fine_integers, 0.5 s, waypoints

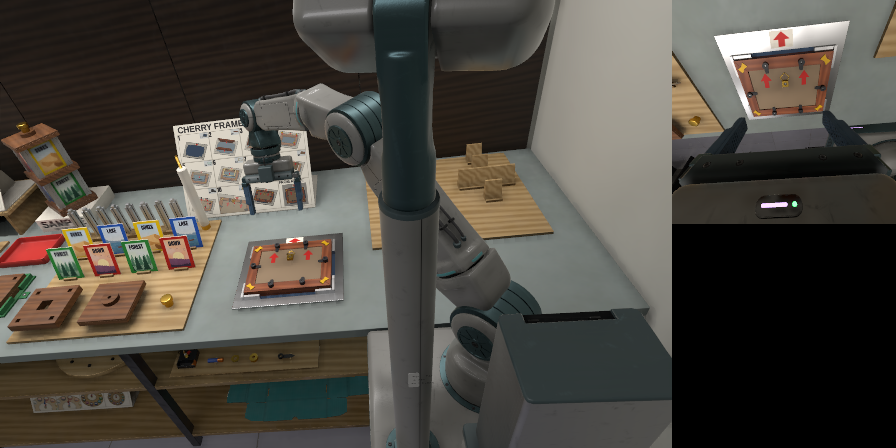R 434 426 188, -29 -1 -96, 3 -100 0, 110. Base. Camera -361 178 768, 77 10 -63, 3 -99 -13
43361,42574,18789,31024,391,-4663,10956,0,0,0

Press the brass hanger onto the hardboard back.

done
